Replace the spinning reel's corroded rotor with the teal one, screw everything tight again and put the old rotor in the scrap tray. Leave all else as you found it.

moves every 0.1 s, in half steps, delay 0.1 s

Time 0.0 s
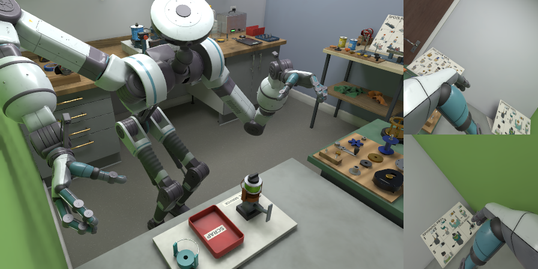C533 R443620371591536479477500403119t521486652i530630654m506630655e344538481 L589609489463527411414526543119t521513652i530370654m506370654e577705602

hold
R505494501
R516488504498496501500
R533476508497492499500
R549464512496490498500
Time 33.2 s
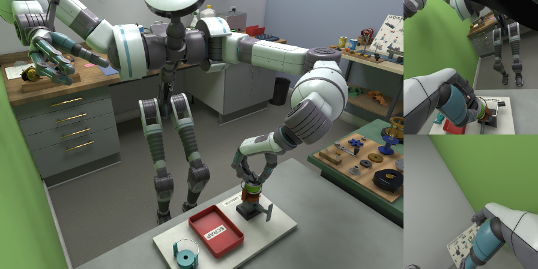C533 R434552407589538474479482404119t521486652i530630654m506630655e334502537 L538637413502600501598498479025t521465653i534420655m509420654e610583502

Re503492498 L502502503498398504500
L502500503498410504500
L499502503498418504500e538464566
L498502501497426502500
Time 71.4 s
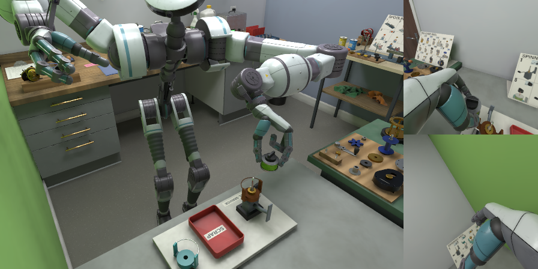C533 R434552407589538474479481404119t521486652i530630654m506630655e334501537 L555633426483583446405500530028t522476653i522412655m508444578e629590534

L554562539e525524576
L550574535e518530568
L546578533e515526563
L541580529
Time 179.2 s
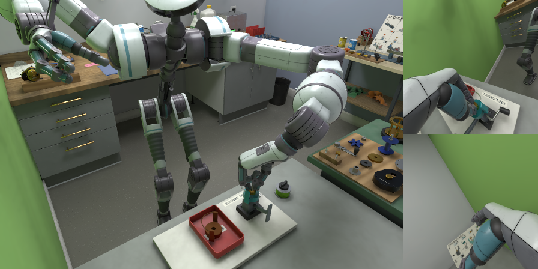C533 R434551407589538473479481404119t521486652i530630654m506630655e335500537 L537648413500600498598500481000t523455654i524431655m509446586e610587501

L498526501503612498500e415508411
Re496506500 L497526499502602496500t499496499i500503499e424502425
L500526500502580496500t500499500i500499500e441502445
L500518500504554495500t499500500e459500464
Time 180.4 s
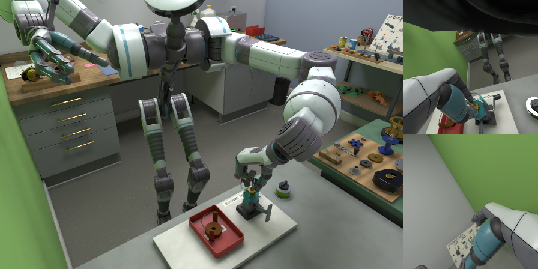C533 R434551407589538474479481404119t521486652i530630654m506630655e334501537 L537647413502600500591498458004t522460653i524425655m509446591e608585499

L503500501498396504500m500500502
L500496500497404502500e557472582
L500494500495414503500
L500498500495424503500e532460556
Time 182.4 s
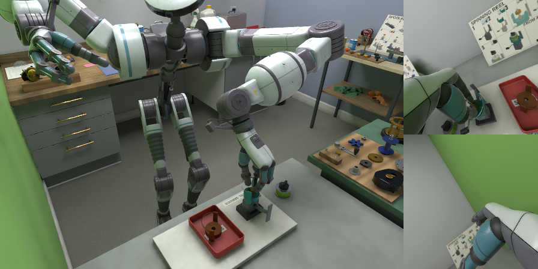C533 R434552407589538473479482404119t521486652i530630654m506630655e335500537 L538647413499600499421499561003t521459653i524425655m509446593e604563499

L500528500
L500522500t500495500i500504500
Lt501494500i501505500
Lt501494499
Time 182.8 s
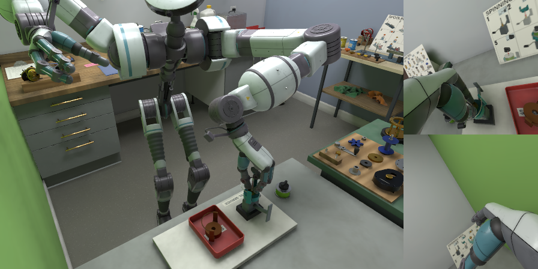C533 R434551408589538473479481404119t521486652i530630654m506630655e335501537 L538648413500600499414501552000t521457654i524428655m509446593e603565496

L501524502t501493499i501506500
Lt501496499i501504499
L501524502503504501500t501493498i501505498m500500498
L501526502503510501500m500500496
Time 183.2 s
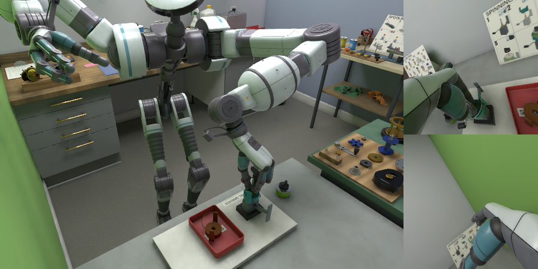C533 R434552407589538474479481404119t521486652i530630654m506630655e334501537 L538648413500600499415501552000t521456654i524429656m509446593e603565496

L501524502503526501500t501492498i501507498e514502515
L500524500503546501500m500500496e529500532
L502524499503574501500e547506554
L503526501504596502500m500500497e562512575
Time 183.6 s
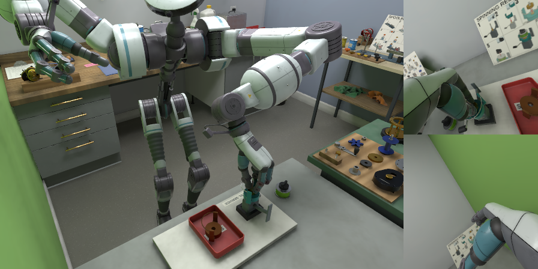C533 R434552407589538474479481404119t521486652i530630654m506630655e334501537 L538648413501600499430502572000t520455654i524430655m509446588e608563503

L503526501504600502500e562512579
L503526501501596502500e553518571
L503526501501586502500e534506552
L503526501502574503500e518494533
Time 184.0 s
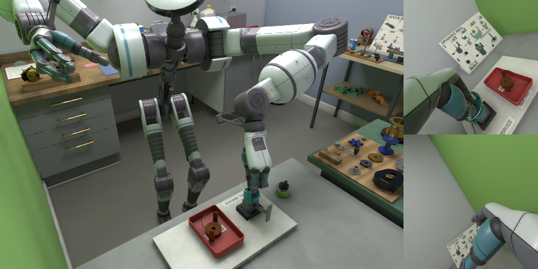C533 R434551408589538474479481404119t521486652i530630654m506630655e334501537 L538648413501600499494501600000t521455654i524430655m509446586e618563517

L503526501504564502500e510494520
L503526501504560502500e506502510
L503526501504558502500
L502526499501556502500
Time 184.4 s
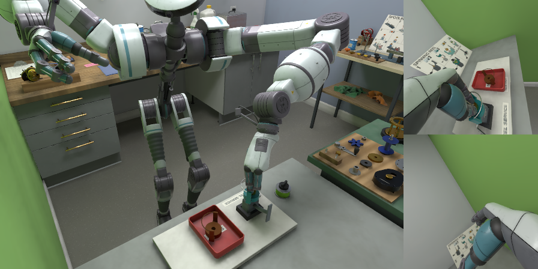C533 R434551407589538473479481404119t521486652i530630654m506630655e334501537 L538648413501600499540500592000t522456654i524430655m509446586e620561521

L500526500501556502500
L500526500503556501500e512574493
L502526499503560501500e509602488
Re498502501 L503526501503566501500
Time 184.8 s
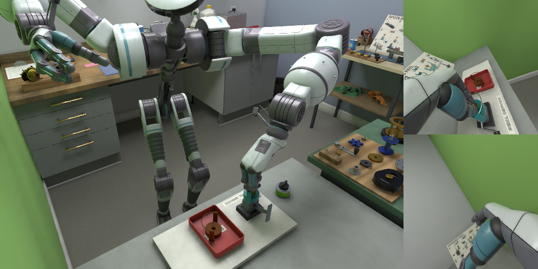C533 R434551407589538473479481404119t521486652i530630654m506630655e334502537 L537648413501600498573501568000t522456654i524431655m509446586e622574520

L501526502504570500500
L499526498504578500500
L500526500504588500500
L500526500503598501500e447544425
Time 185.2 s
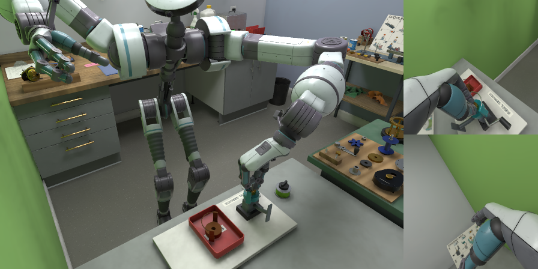C533 R434551407589538473479481404119t521486652i530630654m506630655e334501537 L537648413500600499598500521000t523455654i524430655m509446586e616585510

L498528501503604498500e434528414
L498528501503610498500e423518411
L498528501503612498500e417500410
L500526500502606496500t499495499i500503499e422492421
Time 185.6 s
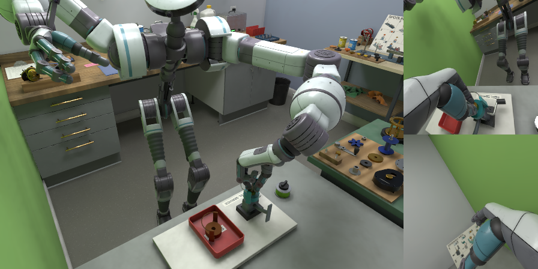C533 R434551407589538473479481404119t521486652i530630654m506630655e335501537 L537648413499600498585500447000t523456654i524431655m509446586e602586493

L498526501504584495500t499499500i500501500e436498441
L500520500504560495500t499500500i500499500e453494461
L500504500503536498500t499500500
L502490499502510499500t499501499i500498500
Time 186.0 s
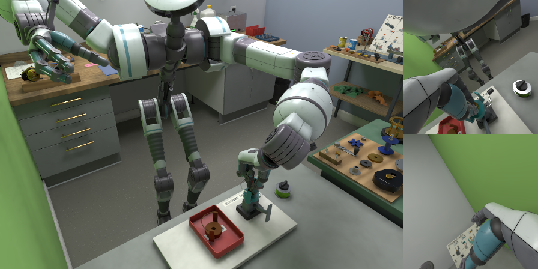C533 R434551407589538473479481404119t521486652i530630654m506630655e334501537 L537648413500600499544499410000t524457655i524431655m509446586e593584485

L500488500502478499500i500498500
L500492500500448500500t499504500i500496500e533500527
L501498502500418500500t498503500i499495500m500500503e555500548
L503498501500398500500t498502500m500500505
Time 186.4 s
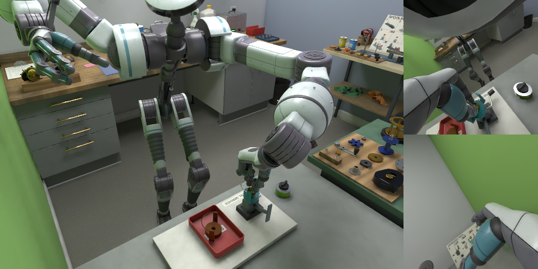C533 R434552407589538474479482404119t521486652i530630654m506630655e334502537 L537647413501600500565500424002t523459654i524427655m509446586e599584490

L504498500498390501500t498499499i499499500m500500505e581496587
L504502500498390504500
L502498499498394504500m499500502e570482588
L501502502498400504500
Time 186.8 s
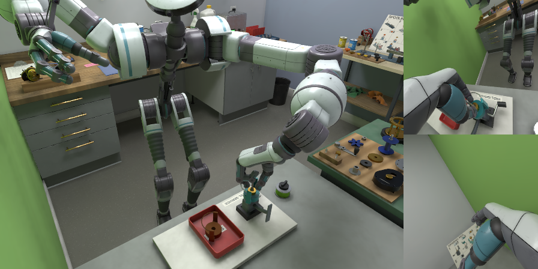C533 R434552407589538474479481404119t521486652i530630654m506630655e334501537 L538647413502600501600498494003t521459653i524425655m509446591e614582507

L500496500495412503500e544462569
L500494500495424503500
L501498502497430502500e519446542
L501500502497436502500
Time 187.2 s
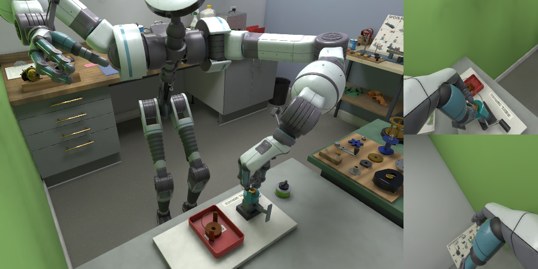C533 R434552407589538474479481404119t521486652i530630654m506630655e334501537 L538647413501600501584499554003t521459653i524425655m508446592e620572518

L500498500496442500500e502438522
L501502502497444499500
L500498500497446499500m500500501
L501498502499444498500e499490503
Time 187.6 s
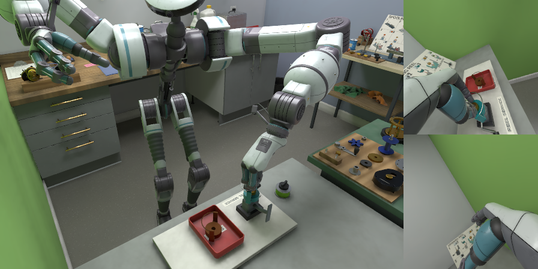C533 R434552407589538474479482404119t521486652i530630654m506630655e334501537 L538647413500600501553500585003t521459653i524425655m508446592e620560521

L501500502500440500500e506532499
L503500501499438498500e507552493
L503500501499436498500
L500500500499426498500
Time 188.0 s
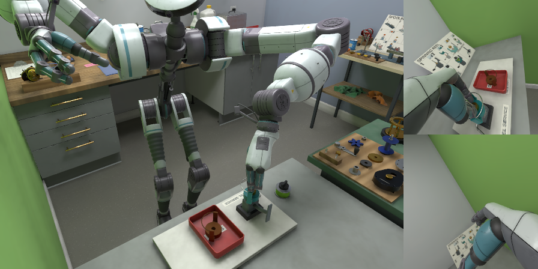C533 R434552407589538474479481404119t521486652i530630654m506630655e334501537 L538647413499600501512499599002t521459653i524425655m508446593e621568520

L497498499498416497500e469494449
L497498499500408496500e453488430
L498498501500398496500e436488415
L500504500500402496500
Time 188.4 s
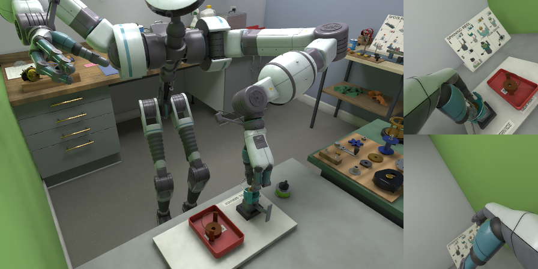C533 R434551407589538473479481404119t521486652i530630654m506630655e335500537 L538646413498600500450499587002t521459653i524425655m508446593e612566507

L498508501501422495500e440500429
L500514500502450496500t500497500i500504500
L500524500502478496500t500495500i501506500
L501526502i501506500
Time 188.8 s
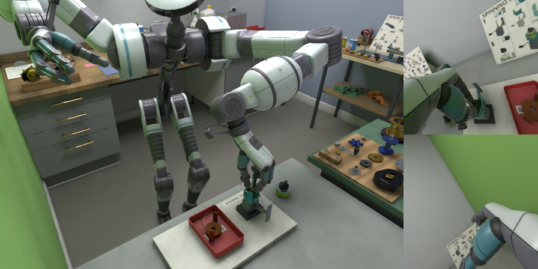C533 R434552407589538474479482404119t521486652i530630654m506630655e335500537 L538649413499600499415499552001t521458653i524427655m508446593e604568497

L499522503t501495500i501507500
Lt501498499i501504499
Lt501496499i501505498m500500497
Li501505497m501500496
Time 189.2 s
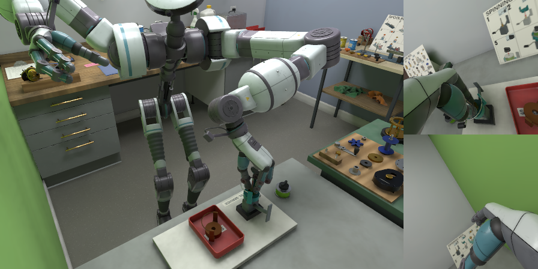C533 R434551407589538473479481404119t521486652i530630654m506630655e335500537 L538648413500600499414501552000t521457654i524431656m508446593e603568496

L499524503503502501500
L499524503503506501500m500500496
L499524503503518501500t501494498i501505498
L500522500503538501500e523502526
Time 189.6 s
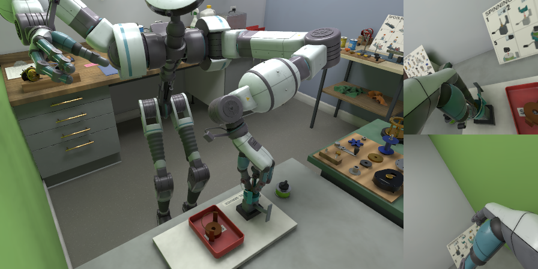C533 R434551407589538473479481404119t521486652i530630654m506630655e334500537 L538649413500600499416501554000t521457654i524430655m509446588e605568498

L500524500503564501500i501506499m500500498e540500546
L501524502503590501500e560506571
L501524502503602501500e563512581
L501524502502602503500e557516578
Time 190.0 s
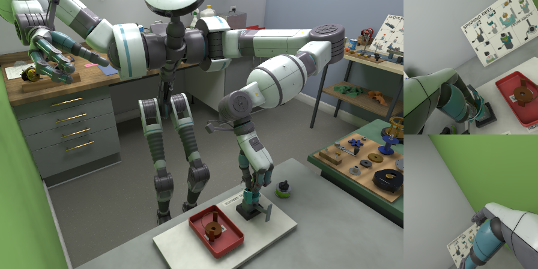C533 R434551407589538474479481404119t521486652i530630654m506630655e334501537 L538649413501600500454501589000t522457653i524430655m508446586e614567510

L501524502502596503500e541502564
L501524502502582503500e523492542
L501524502502568503500e513496525
L501524502504562502500
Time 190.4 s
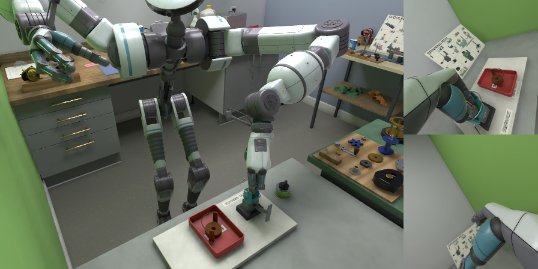C533 R434552407589538474479481404119t521486652i530630654m506630655e334501537 L538649413501600499517500598000t522457653i524431655m508446585e620564520

L501526502503560501500
L502526503501558502500
L501524502501558502500e510550501
L501524502503556501500e509574495
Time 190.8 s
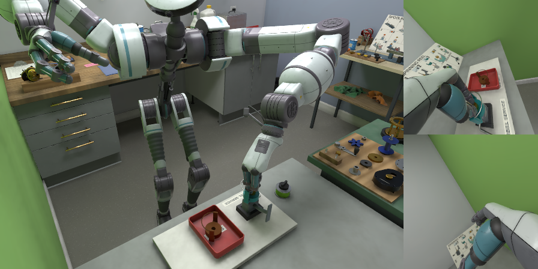C533 R434551407589538473479481404119t521486652i530630654m506630655e334501537 L538649413501600498557501582000t522457653i524431655m508446585e622569521

Re498502501 L501524502504560500500e500572484
L501524502504564500500e492562475
L501526502503568501500e483556464
L501524502503572501500e476552456
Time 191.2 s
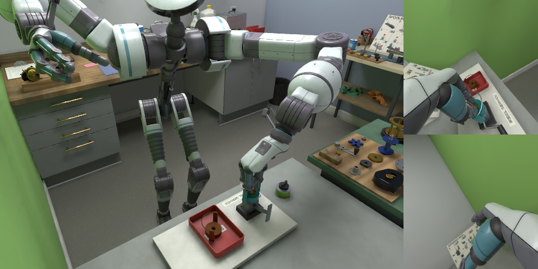C533 R434551407589538473479481404119t521486652i530630654m506630655e334501537 L537649412500600498587501550000t523457653i524431655m508446585e620581517

L501524502504584500500e462546441
L501526502503594498500e448538426
L501526502503602498500e436528415
L501526502503608498500e425518408
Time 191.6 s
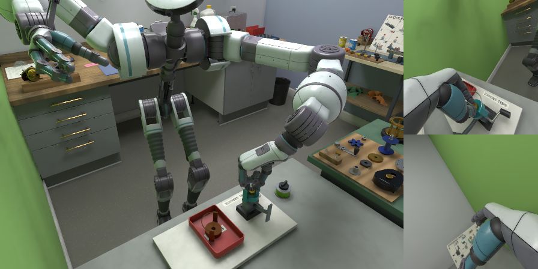C533 R434551407589538473479481404119t521486652i530630654m506630655e335500537 L537649413499600498599501489000t523457653i524431655m508446585e611587503

L501526502502612496500e418510407
L500526500502610496500t499495499i500503499e418504419
L500524500504590495500t499498500i500501500e432502438
L502522499504564495500t499500500i500499500e451498457
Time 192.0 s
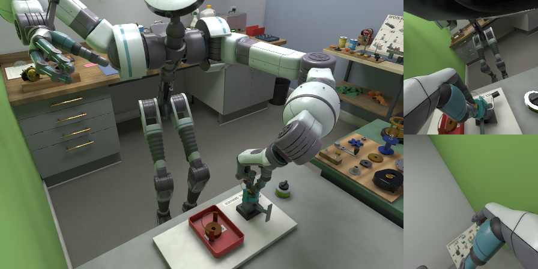C533 R434551407589538473479481404119t521486652i530630654m506630655e334501537 L537649413498600499562500421000t523458653i525432655m508446585e596587488

L502506499502538496500t499500500
L502488499t499501499i500498500
L502486499499486498500i499498500
L502490499499456498500t500503500i500497500e526496524
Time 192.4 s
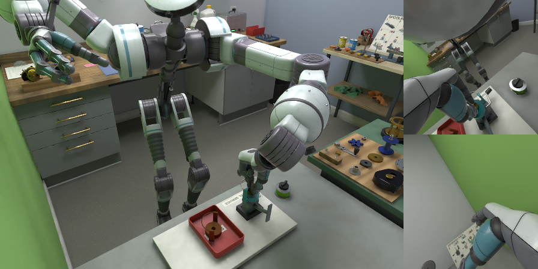C533 R434552407589538474479482404119t521486652i530630654m506630655e334502537 L537647413500600500544500410000t523458653i524430655m508446585e594586485

L503498501500424500500t499502500i499495500m500500502e548502541
L502498499500400500500t499500500m500500503
L503502501499390503500m500499504e581504582
L503496498498388504500i500499500m500500503
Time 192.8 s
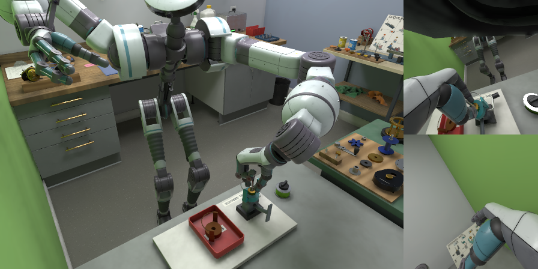C533 R434552407589538474479482404119t521486652i530630654m506630655e334502537 L537647413502600501587499451004t522460653i524426655m508446588e606586497

L503498501498392504500m500500503e575486592
Re502498499 L501500502497400502500m500500503
L501496502497410502500
L500494500495422503500m500500502
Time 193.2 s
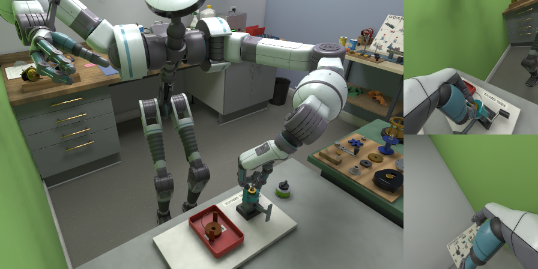C533 R434551407589538474479481404119t521486652i530630654m506630655e334501537 L538647413502600501597498525003t522459653i524425655m509446592e618580514

L501504502495428503500e526460550
Re501500502 L502500499497434502500
L502498499497438502500e508448525
Re499510503 L499504503498442501500
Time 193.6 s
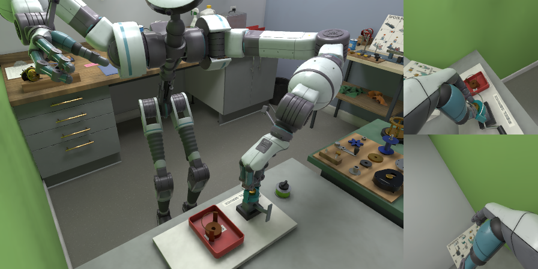C533 R434552407589538474479482404119t521486652i530630654m506630655e334500536 L538647413500600501571499570002t521458653i524426655m509446593e622571521

L500496500497444499500
L500506504499442498500
L500498500499440498500t500501501
L500500500499438498500
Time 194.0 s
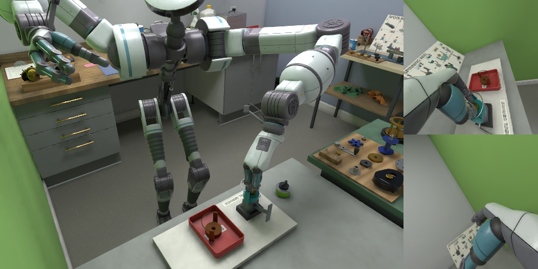C533 R434552407589538474479481404119t521486652i530630654m506630655e334501537 L538647413500600501535499594002t521458653i524426655m509446593e621564521

L500500500499436498500
L500500500499426498500e478496464
L500500500498416497500
L498498501500406496500e449490428
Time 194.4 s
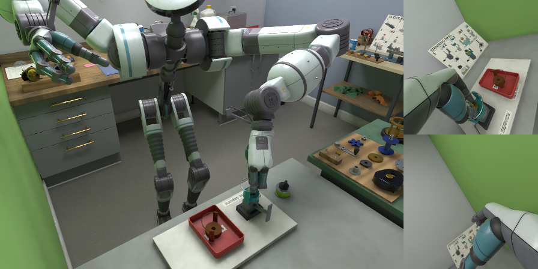C533 R434552407589538474479481404119t521486652i530630654m506630655e334501537 L538647413499600501483499599003t521459654i524425655m509446593e617564515

L498500501501398497500e434488414
L497502499501404497500
L497506499501422495500e440500429
L498510501501450495500t500495500i500503500
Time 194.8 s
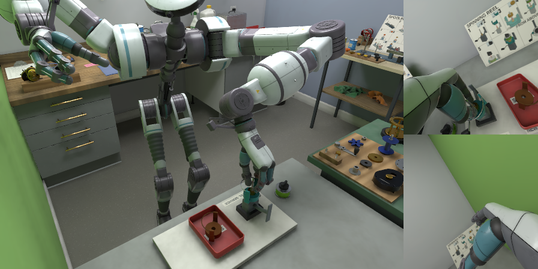C533 R434552407589538473479482404119t521486652i530630654m506630655e334501537 L538647413498600499424499565003t521459654i524425655m509446593e605564499

L500506500502478496500t500494500i500505500
L501510502t500494500
L501516502t500499500i501506500
L501526502t500496499i500503499
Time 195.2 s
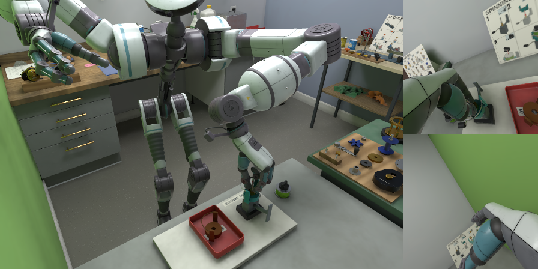C533 R434552407589538474479481404119t521486652i530630654m506630655e334501537 L538648413500600500414500552000t521456654i524428655m509446593e603565496

L501538502t501494498i501504498m500500497
L501544502m500501496
L501544502t501494498
Lm500500496e497510495
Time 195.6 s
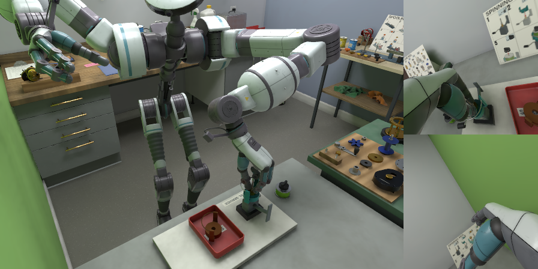C533 R434551408589538473479481404119t521486652i530630654m506630655e334500537 L538649413500600498414501552000t521455653i524428655m509446590e603566496

hold
hold
hold
L501548502505502501500m500500498
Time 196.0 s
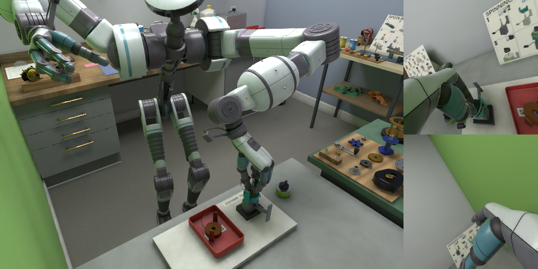C533 R434551408589538473479481404119t521486652i530630654m506630655e334501537 L538649413501600498414502552000t521455653i524429654m509446587e602565496

L501554502505508501500
L501554502505520501500
L503554501505534501500
L503554501505554501500e535516535
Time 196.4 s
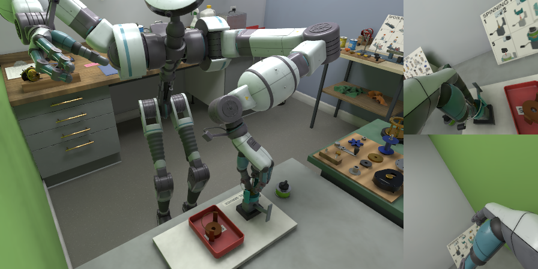C533 R433551408589538473479481404119t521486652i530630654m506630655e334501537 L538649413501600498420502560000t520455653i524429654m509446585e605565499

L503554501505570501500e547514551
L503554501505578501500e552520558
L504554500505578504500e550528559
L504554500505578504500e542522554
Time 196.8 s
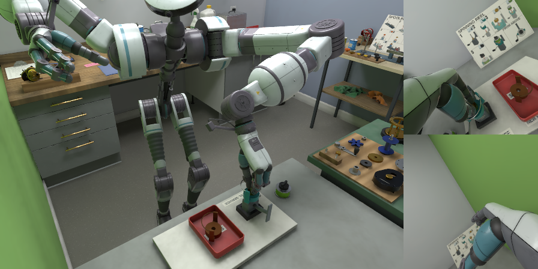C533 R434551408589538473479481404119t521486652i530630654m506630655e334501537 L537649413502600498459502591000t519455653i524429654m509446585e614564510

L503554501504578502500e536522548
L503554501504578502500e528520539
L503556501505574501500e512502520
L501556502505566501500e501492506
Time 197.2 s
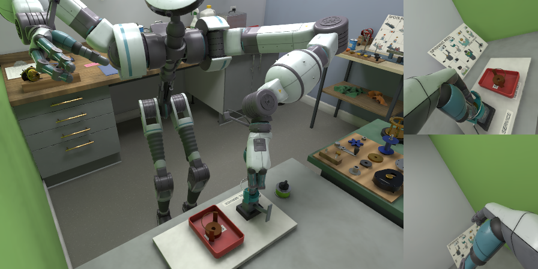C533 R434551408589538473479481404119t521486652i530630654m506630655e334501537 L538649413501600498514502599000t523456653i524429654m509446585e619561519

L501556502505558501500
L501556502504554502500
L501556502505552501500
L501556502505552501500e514586492
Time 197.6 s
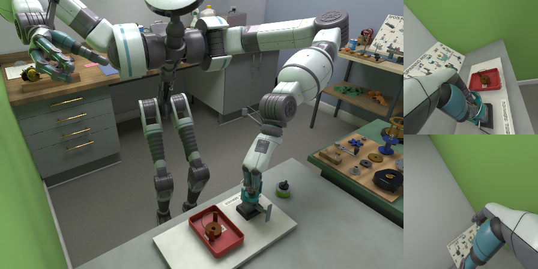C533 R434551408589538473479481404119t521486652i530630654m506630655e334501537 L538649413500600498553502585000t526456653i525430654m509446585e620561520

L501556502504554500500e513606490
L502556503504558500500
L499556503506564499500
L499556503506572499500
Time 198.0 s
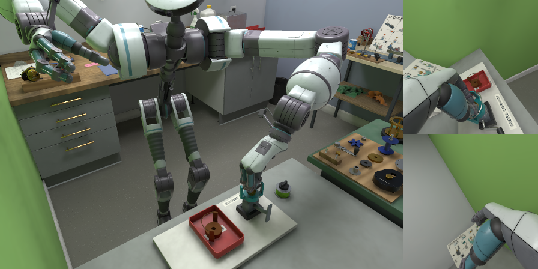C533 R434551408589538473479481404119t521486652i530630654m506630655e334501537 L538649412500600498582502558000t529455653i525430654m509446585e621577518

L500556504506578499500e473564451
L500556504504580500500e464552445
L499556503503580498500e457546437
L501556502503580498500e450538434
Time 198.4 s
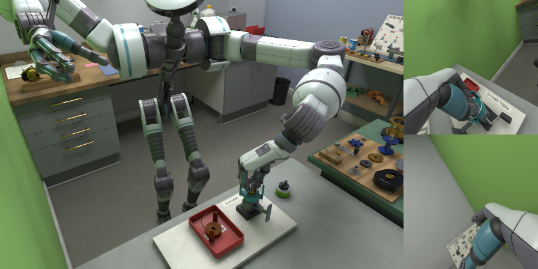C533 R434551408589538473479481404119t521486652i530630654m506630655e335501537 L537649412499600498600501507000t532454653i525431654m509446585e614585507

L502556503505580497500e446532435
L502556503502582496500e441526430
L502556503502582496500e441522438
L504556502502580496500e439508439
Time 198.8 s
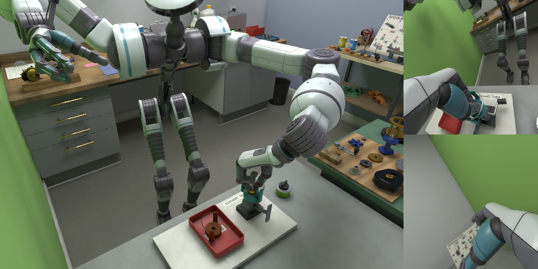C533 R433551408589538473479481404119t521486652i530630654m506630655e334501537 L536649413499600498587500451000t537453653i525433653m509446585e603587494

L504556502502580496500e441500445
L507554503501574497500e451504457
L509554504501560497500
L511554503498540497500
